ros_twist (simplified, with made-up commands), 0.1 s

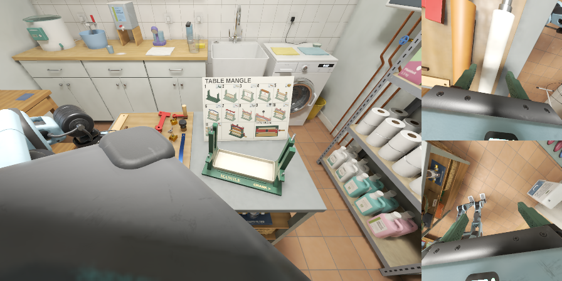R 307 -344 328, -1 0 -100, 0 -100 0, 110. L 105 547 103, 0 0 -100, -69 -73 0, 66. Base. Head 45 46. Camera 125 57 575, 50 49 -72, 70 -71 0

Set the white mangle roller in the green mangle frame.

right_twist: {linear: {x: 0.000, y: 0.000, z: 0.000}, angular: {x: 0.00, y: 0.00, z: 0.00}}
right_gripper: {position: 0.110}
left_twist: {linear: {x: -0.001, y: 0.000, z: -0.130}, angular: {x: 0.00, y: 0.00, z: 0.00}}
left_gripper: {position: 0.066}
cmd_vel: {linear: {x: 0.000, y: 0.000}, angular: {z: 0.00}}
head: {pan: 0.00, tilt: 0.00}
